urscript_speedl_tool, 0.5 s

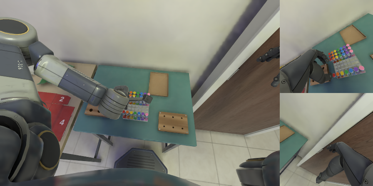R 465 337 298, 0 100 0, 12 0 99, 96, tips 15 -12 123, 21 106 124, 4 106 125, -13 107 122, -28 104 102. L -68 517 260, 0 100 -2, 9 -2 -100, 39, tips 15 -20 124, 24 -74 125, 6 -74 125, -10 -40 66, -22 -39 59. Base. Head 7 59. Camera 1547, 0 86 51, 100 0 0

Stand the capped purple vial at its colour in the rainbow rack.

speedl(in_tool([0.001, 0.000, 0.000, 0.00, 0.00, 0.00]), a=5) # right
rq_move(0) # right
set_thumb([0.000, 0.000, 0.000]) # right
set_index([0.000, 0.000, 0.000]) # right
set_middle([0.000, 0.000, 0.000]) # right
set_ring([0.000, 0.000, 0.000]) # right
set_little([0.000, 0.000, 0.000]) # right
speedl(in_tool([-0.090, -0.046, -0.002, 0.03, 0.01, -0.25]), a=5) # left
rq_move(150) # left
set_thumb([0.000, 0.000, 0.000]) # left
set_index([0.000, 0.000, 0.000]) # left
set_middle([0.000, 0.000, 0.000]) # left
set_ring([0.000, 0.000, 0.000]) # left
set_little([0.000, 0.000, 0.000]) # left
set_base([0.000, 0.000, 0.000])
set_head([0.00, 0.00])
